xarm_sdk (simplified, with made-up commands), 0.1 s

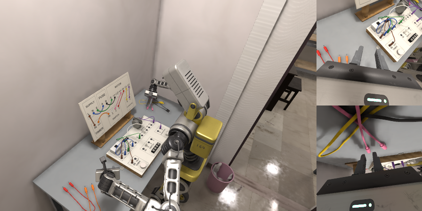R 501 -330 874, -16 68 -72, -97 -23 0, 21. L 309 398 1017, 48 -58 -66, -77 -64 0, 36. Base. Camera -111 828 1960, 31 -71 -63, -86 -49 12
right.set_servo_cartesian([501.5, -330.4, 873.6, 180.0, 44.3, -76.8])
right.set_gripper_position(159)
left.set_servo_cartesian([308.7, 398.1, 1017.2, 180.0, -48.6, -50.1])
left.set_gripper_position(275)
base.move(0.0, 0.0, 0.0)

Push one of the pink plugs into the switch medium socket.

right.set_servo_cartesian([501.7, -330.8, 858.7, 179.8, 43.9, -77.4])
base.move(-0.2, 0.0, 0.0)
